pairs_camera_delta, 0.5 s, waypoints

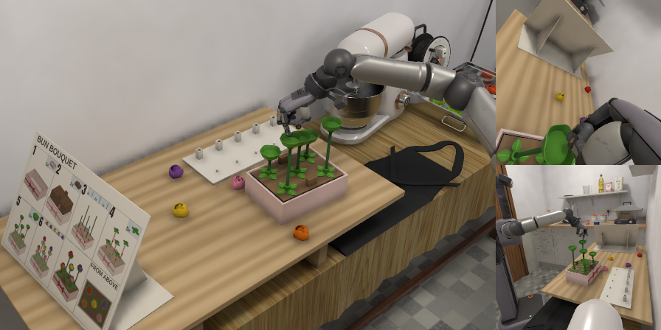R 103 -81 1462, -4 80 60, -100 0 -6, 0, tips 20 39 68, 14 44 106, 5 36 64, -9 34 57. Base. Camera 1167, 2 -80 -59

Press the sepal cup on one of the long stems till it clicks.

position x=+55 y=-27 z=+29 rotation rx=-0.3 ry=-0.7 rz=+5.6 thumb thumb_x=-2 thumb_y=-2 thumb_z=-1 index index_x=+1 index_y=-4 index_z=+0 middle middle_x=+0 middle_y=+0 middle_z=-2 ring ring_x=+0 ring_y=+0 ring_z=-1 | base forward=+0 left=+0 turn_left=+0.0
